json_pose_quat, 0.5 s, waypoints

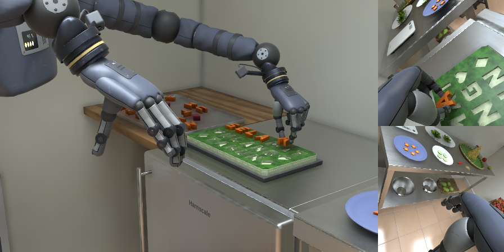R 473 -387 251, 0 0 -100, 100 0 0, 96, tips 15 -12 123, 21 106 124, 4 106 125, -13 107 122, -28 104 102. L 661 280 60, 0 0 -100, -72 69 0, 8, tips 15 -30 124, 15 -62 126, 6 -45 63, -10 -43 57, -22 -42 51. Base. Camera 696 -1068 510, -20 93 -30, 98 21 -2
{"right": {"position": [0.473, -0.387, 0.251], "rotation": [0.000, 0.707, 0.707, 0.000], "gripper": 0.096, "thumb": [0.015, -0.012, 0.123], "index": [0.021, 0.106, 0.124], "middle": [0.004, 0.106, 0.125], "ring": [-0.013, 0.107, 0.122], "little": [-0.028, 0.104, 0.102]}, "left": {"position": [0.661, 0.280, 0.060], "rotation": [0.001, 0.394, -0.919, -0.001], "gripper": 0.008, "thumb": [0.015, -0.030, 0.124], "index": [0.015, -0.062, 0.126], "middle": [0.006, -0.045, 0.063], "ring": [-0.010, -0.043, 0.057], "little": [-0.022, -0.042, 0.051]}, "base": [0.000, 0.000, 0.000]}

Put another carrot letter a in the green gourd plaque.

{"right": {"position": [0.473, -0.386, 0.252]}, "left": {"position": [0.660, 0.280, 0.043], "gripper": 0.000, "thumb": [0.016, -0.039, 0.122], "index": [0.016, -0.054, 0.123], "little": [-0.021, -0.042, 0.052]}}
